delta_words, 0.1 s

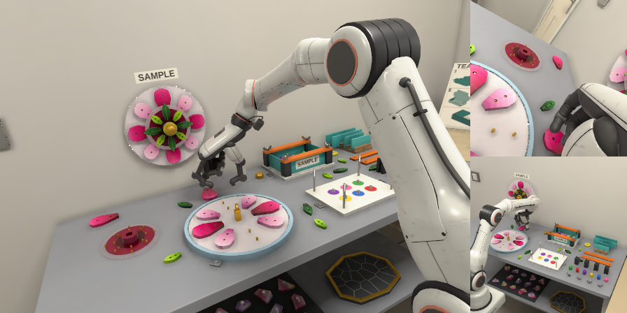R -80 382 786, 1 100 0, -100 1 -4, 29, tips 23 32 155, 23 101 157, 9 62 102, -14 58 89, -31 56 80. Base. Camera 426, -4 34 94, 99 11 0

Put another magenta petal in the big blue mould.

R left 33 down 10 away 21 ccw 9 tipleft 1 close 1i500500500m500499503r500500503l500500502 B500500500
